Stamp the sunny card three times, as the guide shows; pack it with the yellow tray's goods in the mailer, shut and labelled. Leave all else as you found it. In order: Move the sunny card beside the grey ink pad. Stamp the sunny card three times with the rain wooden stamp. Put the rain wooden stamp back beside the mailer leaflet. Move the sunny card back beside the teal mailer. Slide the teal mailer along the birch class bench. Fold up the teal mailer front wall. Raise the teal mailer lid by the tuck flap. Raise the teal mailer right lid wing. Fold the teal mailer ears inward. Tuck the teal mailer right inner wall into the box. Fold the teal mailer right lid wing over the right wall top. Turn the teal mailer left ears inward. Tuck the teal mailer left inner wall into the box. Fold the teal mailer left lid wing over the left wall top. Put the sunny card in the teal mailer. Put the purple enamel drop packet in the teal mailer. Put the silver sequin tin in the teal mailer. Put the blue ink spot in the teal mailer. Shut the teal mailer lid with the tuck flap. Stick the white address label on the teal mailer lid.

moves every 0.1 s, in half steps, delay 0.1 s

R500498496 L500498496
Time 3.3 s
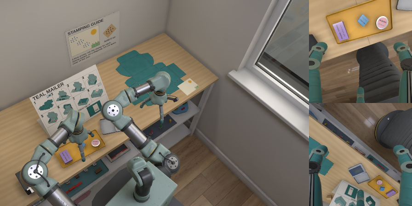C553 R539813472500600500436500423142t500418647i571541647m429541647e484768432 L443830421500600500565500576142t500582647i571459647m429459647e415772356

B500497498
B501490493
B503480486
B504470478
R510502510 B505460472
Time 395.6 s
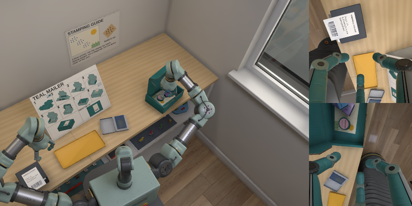C553 R552828506499600502546503411048t500446647i518511647m482510647e602798463 L401824409491600503415491552049t500536646i526485646m473485646e372788350

R413532405496480498500 L527468517504482502500
R411540411498488500500 L527468517504482504500
R409544415 L527468517504482504500m499499500
R407548415 L527468517504482504500
R413546421 L525468515504482502500
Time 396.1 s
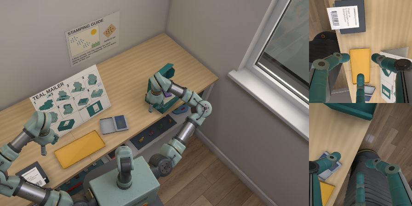C553 R535835488500600501557501418048t500446647i518511647m482510647e598800467 L406818412488599504410488542053t500535646i530483647m470483647e375783355

R438534442 L516478509
R467516469 L508488504
hold
hold
hold
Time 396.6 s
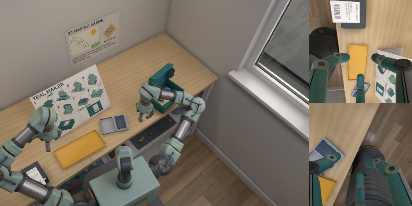C553 R524841477500600501557501418048t500446647i518511647m482510647e591802472 L409814415487599505407486534053t500535646i530483647m470483646e378780359

hold
hold
hold
L498500496
hold
hold
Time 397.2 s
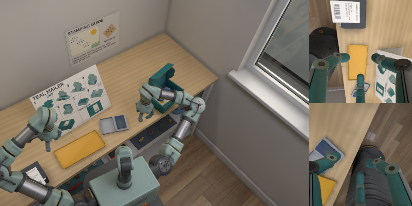C553 R524841477499600500557501418048t500446647i518511647m482510647e591802472 L409814415487599505407486534053t500535646i530483647m470483646e378780359

hold
hold
B501498499
B503492496
B507482491
B511472485
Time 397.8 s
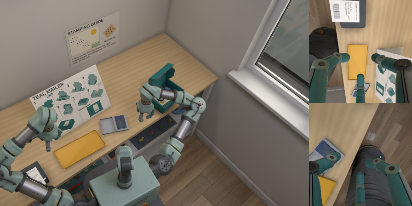C553 R525841478500600501556501417048t500446647i518511647m482510647e592802473 L409814416488599505407486535053t500535646i530483647m470483646e378780360

B514462479
R508502506498500500500 B517454475
B519446471
B522440468
B523435465
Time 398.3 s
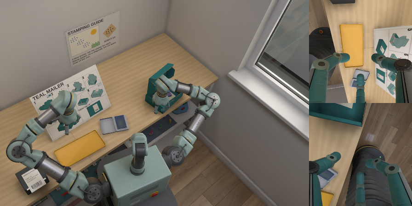C553 R550841494500600500550500413048t500446647i518511647m482510647e613802482 L430814442488599506410486542053t500535646i530483647m470483646e392780385

B524432463
B524430462
B525430462
R502498496 B525431463
B524434465
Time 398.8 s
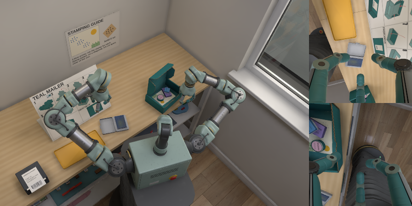C553 R591841515500600500538500408048t500446647i518511647m482510647e652802494 L465814479489599508417486553053t500535646i530483647m470483646e420780426

B522438467
B520444470
B518451473
B515459478
B512468482
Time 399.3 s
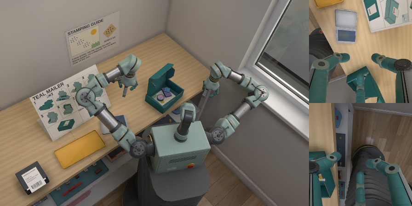C553 R627842528499600500528500404048t500446647i518511647m482510647e687802501 L499814505489599509423486562053t500535646i530483647m470483646e448780459

L494498496 B508477488
B505488493
hold
hold
hold
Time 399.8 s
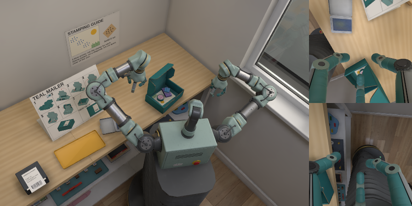C553 R637841530500600500525500403048t500446647i518511647m482510647e698802503 L508814512490599509425486564053t500535646i530483647m470483646e459780470

hold
hold
hold
hold
hold
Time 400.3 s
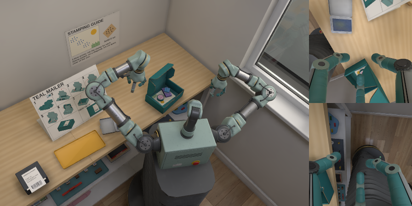C553 R637842531500600500525500403048t500446647i518511647m482510647e698802502 L508814512490599509425486564053t500535646i530483647m470483646e459780470

Rt500513500i515508500m485509500
Rt500504500i524513500m475515500
Rt500494500i530517500m475515501
Rt500483499i529517499m471517499
Rt500475499i524514499m474515499
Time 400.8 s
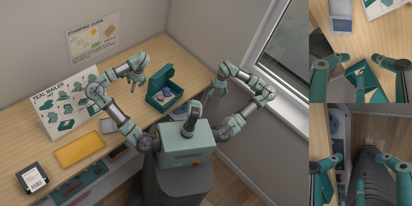C553 R637841530500600500525500403083t500447647i542524648m459523648e698802502 L507814512490599509425486564053t500535646i530483647m470483646e459780470

Rt500476500i524514499m476514499
Rt500482500m485509500
Rt500493500i510506499
Rt500497500m495503500
Rt500498500
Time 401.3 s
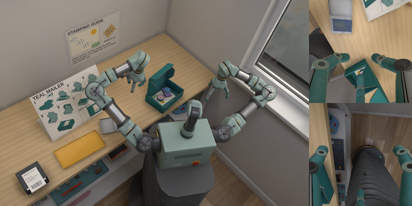C553 R637841530500600500525500403142t500420647i570541647m431540647e698802502 L507814512490599509425486564053t500535646i530483647m470483646e459780470

R494500506 L506498506
R471504539 L533494535
R445510576 L562490566
R426514603 L585488591
R422518611 L590490597
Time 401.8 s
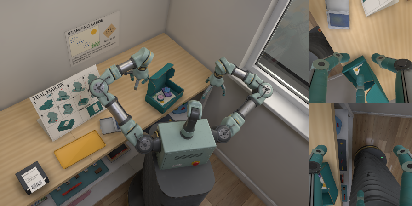C553 R631842538500600500525500403142t500417647i570541646m428541647e694801507 L514813519490599509425486564053t500535646i530483647m470483646e463779475

R422516609 L590490597
R422514607 L589486593
R420514607 L589486591502502500500
R420514609 L589486593
R420516609502502500500 L589488595
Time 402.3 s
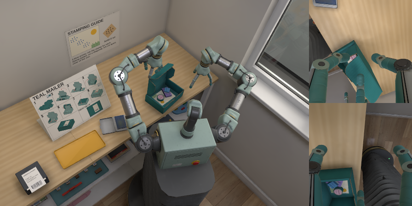C553 R614847563500600499525499403142t500417647i570541646m428541647e674800523 L534811541490599508425487565053t500535646i530483647m470483646e486774491

R428514601 L581490587
R450508568 L554492558
R475502531 L525494525
hold
hold
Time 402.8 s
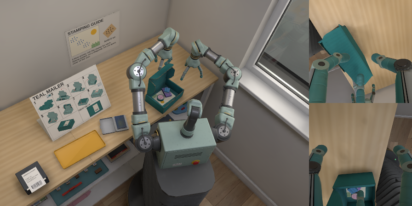C553 R602850579500600499524499403142t500417647i570541646m428541647e654800531 L547810556490599508425487565053t500535646i530483647m470483646e509773499

hold
R483520485
R471542471 L498502498
R471550469 L500518490498500498500
R481538479 L499536484496500494500
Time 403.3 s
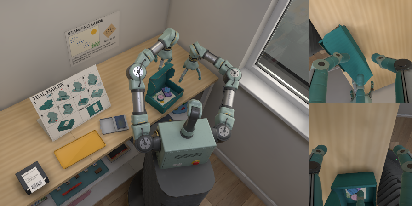C553 R599855575500600500524500403142t500417647i570541646m428541647e654804532 L547810555490599509425486565053t500535646i530483647m470483646e508774499

R492522490502500500500 L499550484
R494516494502500498500 L500554490
R496512494 L502550492
R498510494504500496500 L504544492
R498508494 L506538490i501499500
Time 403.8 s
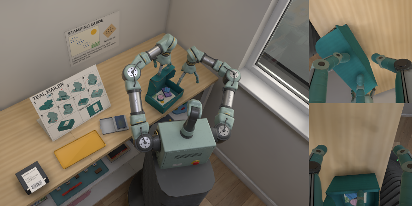C553 R597859574501600501524500403142t500417647i570541646m428541647e654806533 L547820553492599507425489565053t500535646i529483647m470483646e502780502

R498512496504498496500m501499500 L512534488
Rm502499500 L529532473500500502500e503528516
L547530458502500504500i503497501
R498510498502500494500m503500501 L558526446504500506500
L560528442506500508500i502498501
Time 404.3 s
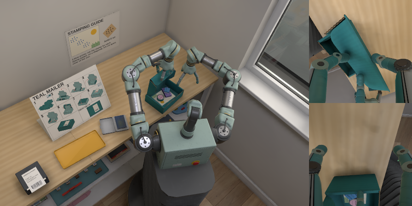C553 R597860574500600501525501403142t500417647i570541646m427542645e655807533 L553827548491599508425488565053t500535646i530483646m470483646e502784505

Rm504498502 L558536446508500510500i500500501m499500501
L550540452510500510500i499500500
Rm505498502 L533532467i499501500
L515516483
hold
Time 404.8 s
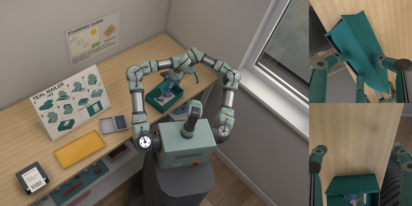C553 R597859574501600501524501403142t500417647i570541646m428541645e654807533 L564834538485598514426479564055t500536646i531482647m470482647e507787507

Rm505498503
Rm505498503
L500504498500500502500i499502500
Rm506498503 L510522488504500508500
L521542479510500514500i499502499
L527556475515500517500
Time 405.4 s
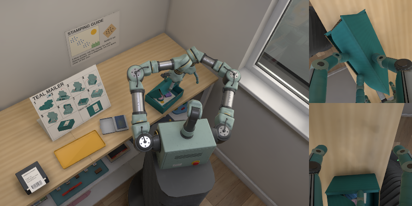C553 R597859574501600501524501403142t500417647i570541646m428542646e654807533 L565835537482597515426477564055t500536646i530482647m469482647e508787508

L523558477517500519500
R500510498m506497502 L517556481517500519500t500498500m500502499
L511552486517500517500
L508546490515500515500t500498501i500502500
L504538494512500514500
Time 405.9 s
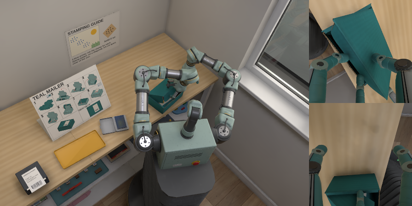C553 R597859574501600501524501403142t500417647i570541646m428541646e654807533 L570847533469591527431459560055t500535646i530482646m469481647e517790510

Rm507498503 L502532496508500512500i500503500m500503500
L502526496
L502520496496500498500t500499500
L504512494490500488500i500503500m500503500
L506506492481500479500i500503500
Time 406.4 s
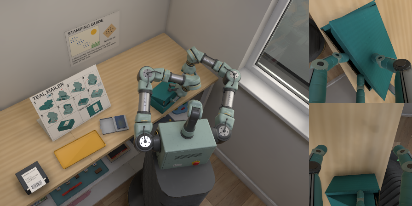C553 R597859574501600501524501403142t500417647i570541646m428541646e654807533 L571853532465588531433453558054t500534647i530482646m469482647e523792511

Rm508497504 L508504490475500471500t500499499
L510506490473500469500m501502500
L510512490475500471500i499500500m501500500
L508516490481500479500i500498500m501498500e473556515
Rm508496503 L506518492487500484500m500498500
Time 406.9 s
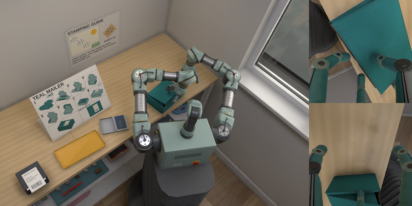C553 R597859574501600501524500403142t500417647i570541646m429542647e654807533 L574855530484598515426478564053t500536647i530485647m470484647e515800514

L504518494492500490500
L502516496494500494500i500499500
L500516496
L500516498
L500514498
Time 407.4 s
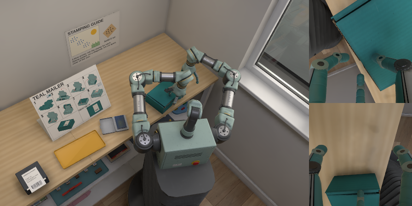C553 R597859574501600501524500403142t500417647i570541646m429541647e654807533 L575859529489599509425486565054t500535646i530483647m470483647e512808516

L500512498t500498500
hold
hold
hold
R500500498502500498500 L498488498
R500484498500500500500m508496503 L498470498
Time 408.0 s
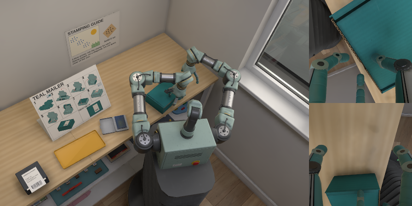C553 R597859574501600501524501403142t500417647i570541646m429541647e654807533 L575861529489599510425485565054t500535646i530483647m470483647e512809516

R500446498m507496503 L498430500t500499500
R500410498 L498402498t500501500
R498416494m497501499 L500416496t500502500
R498450494m494503497 L498454492
Rm494503497
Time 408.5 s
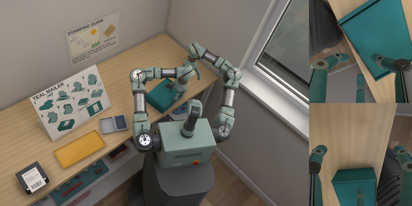C553 R597848574500600500524500403142t500418647i570541646m436538649e653799531 L575848529489599509425486565053t500534647i530483647m470483647e513799514

Rm496502498 L498498500
hold
hold
hold
R498496494
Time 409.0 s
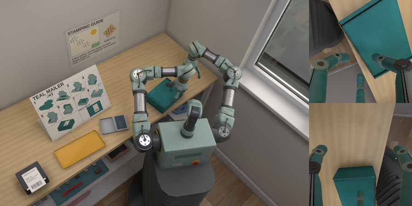C553 R597847574501600500524500403142t500418647i570541646m430541647e652798531 L575846529489599509425486565054t500535647i530483647m470483647e513798513

L500496496
hold
hold
R500498496 B499500502
B497501509
B493501519
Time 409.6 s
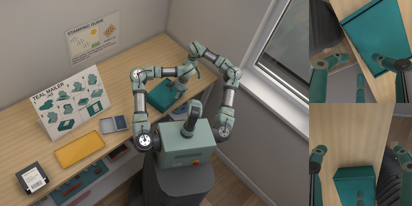C553 R597847574501600501524500403142t500417647i570541646m430541647e652798531 L575846529489599509425486565054t500535647i530483647m470483647e513798513

B488502530
B484502541
B481503550
B478503559
B474503567
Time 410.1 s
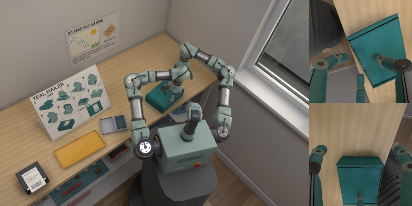C553 R581847568501600501535500406142t500417647i570541646m430541647e641798532 L564846521488599508418486556054t500535647i530483647m470483647e504798499

B472503574
B470503579
B468503583
B467504586
B467504587
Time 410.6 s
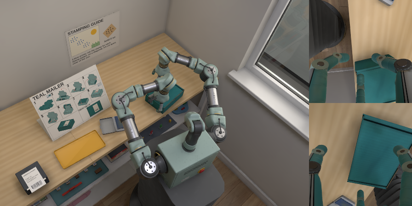C553 R547847550500600501558500418142t500417647i570541646m430541647e614798531 L543846500487599504407486534054t500535647i530483647m470483647e490798463

B467504587
B467503586
B468503583
B470503579
B472503573
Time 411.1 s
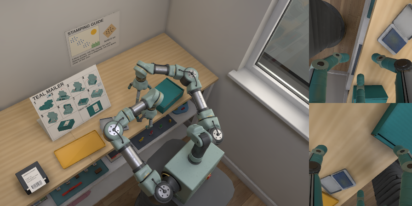C553 R512847515500600501581500441142t500417647i570541646m430541647e579798517 L524846467486599500401486502054t500535647i530483647m470483647e487798411

B474503567
B477503559
B481503551
B485502541
B488502531
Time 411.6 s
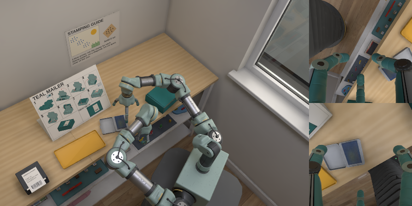C553 R497847490500600501591500459142t500417647i570541646m430541647e565798506 L519846444486599497403486482054t500535647i530483647m470483647e492798386

B492501520
hold
hold
hold
hold
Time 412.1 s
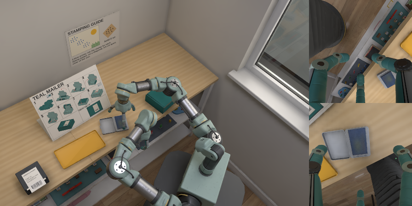C553 R494847481500600501593500464142t500417647i570541646m430541647e560798502 L518846437487599496404486476054t500535647i530483647m470483647e495798377

hold
hold
R499482486500494502500t500508500i493496500m507496500 L463502471506510504500t500495500i496502500m504502500
R495468478500490502500t500513500i489494500m510494500 L424506447512522510500
R491456470500484502500i490494500m510494500 L393510426516530513500t500495500i496503500m504502500
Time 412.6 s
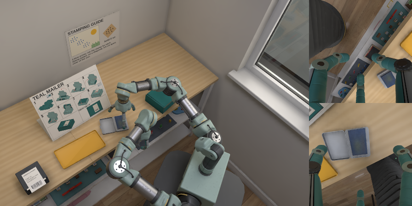C553 R494846481500600501594501465142t500419647i569540647m431540647e560798502 L517846437486599497404486477053t500534647i530483647m470483647e494798376

R489452464500484502500t500509500i490494500m509495500 L389510418517532515500t500499500i499501500m501501500
R489456464500482504500t500506500i490494500m510495500 L391510420515532515500t500492497i489506496m511506496
R491460464498484504500t500505500i490494500m510495500 L391510424515530517500t500498500i498501500m502501500
R489466462498482504500t500505500i490494500m509495500 L391508426513530518500t500491497i489506496m511506496
R489468458498482504500t500507500i490494500m509494500 L391510424513530520500t500503501i502499501m498499501
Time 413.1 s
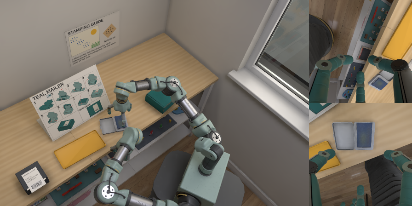C553 R491837474497600500597503477109t500435647i552530647m447531647e558792497 L493849421477596513403477498034t500526645i521488645m479488645e484802348

R486472456500482504500t500508500i490494500m510494500 L391510424513530520500t500502501i503498501m497499501
R486474454500482504500t500509500i490494500m510494500 L391510422513530522500
R484482453500484504500t500509500i490494500m510494500 L391508424513530524500
R484488453500484504500t500509500i490494500m510494500 L391510424511528524500m499499501
R484494451500484504500t500508500i489494500m511494500 L391510426511528524500
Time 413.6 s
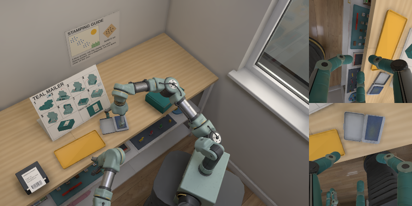C553 R487832464494600499599505491076t500448647i537521647m462522647e554789490 L466851403466589530410460518039t500528646i524486646m476487646e484813314

R484498451500484504500t500511500i489494500m511494500 L391510426509526526500
R486502452500482504500t500512500i489494500m511494500 L391510426509526526500
R486508452500482504500t500512500i495497500m507496500 L391510426509526528500
R486512454500482504500t500513500i495497500m505497500 L391510426509526528500
R486516454500484504500t500513500m504498500 L391510426509524530500
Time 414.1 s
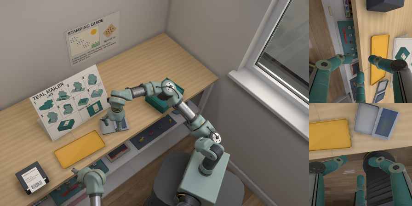C553 R484832454492600499600508503046t500462647i524514647m475514647e550789486 L444854389459581542423445531040t500528646i524486646m476486647e489821298

R486518456500484504500t500504499i493496498m507496498 L391510426509524530500
R489522460500484504500t500513495i482490491m519489491 L391510426509524532500
R489528462500484504500t500505498i495497498m505497498 L391510426507522532500
R491534466500484504500t500513496i489494494m511493494 L391510426507520532500
R491536466500484504500t500497502i507504504m493504504 L391508428505520534500
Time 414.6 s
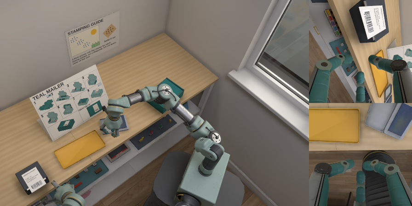C553 R480837444490599498598510515015t500479644i511506642m489506642e546792482 L419856372452568555443428539040t500528646i524486646m476486647e494829288

R493536470500484504500t500496503i509505504m491505504 L397510430505518532500
R495522480i511506505 L430506450503512524500
R500510490 L467502477
R502500498500498500500 L496496498500502506500
L504494502
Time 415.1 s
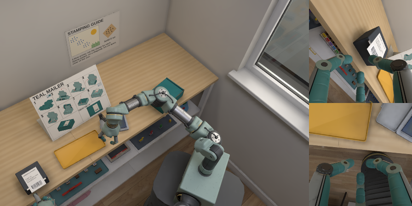C553 R478844439488599497596512524031t500476647i520511646m480511646e543796480 L400859359447556563463417542040t500528646i524486646m476486647e494835289

hold
hold
hold
hold
R504498504 L504496504
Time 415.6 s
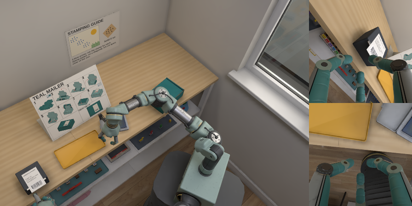C553 R478844439488599497596512525032t500476647i520512647m480512647e543796480 L400858359446556563464417542040t500528646i524486646m476486647e494835289

R504498506 L504494508
hold
hold
hold
L507504536500502500500t500499501m502501500
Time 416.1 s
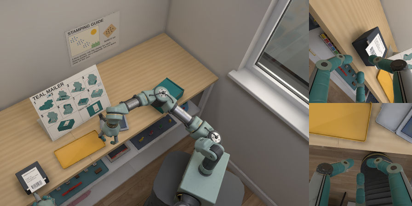C553 R478844439488599497596512525032t500476647i520512647m480512647e543796480 L400858360446556563464417542040t500528646i524486646m476486647e494835289

L508510568t500496501i497502501m505503500
L501512580500504500500t500495500
L486506563t500494500m505503500
L479498541t500494500i495503500m505503500
L483494529t500494500i495503500m505503500
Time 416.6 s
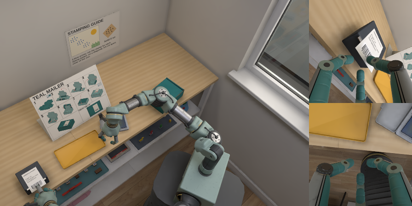C553 R478844439488599497596512525032t500476647i520512647m480512647e543796480 L398861373448556564464417543028t500521647i521488647m482489647e489836297

L489494518t500494500i495503500m505503500
L494494510t500494500i495503500m505503500
L498494504t500494500i495503500m505503500
L502492502t500494500i495503500m505503500
Lt500494500i495503500m505503500
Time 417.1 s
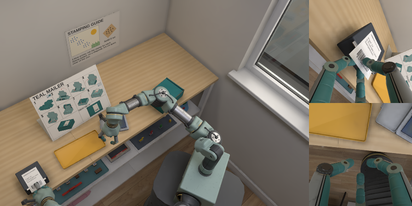C553 R478844439488599497596512525032t500476647i520512647m480512647e543796480 L396860375448556564464417543013t500513647i514492647m488493647e488836301

L504494502t500498499i495503499m505503499
L504494502t500500499i495503499m501501499
Li495503499
Li495503500
hold
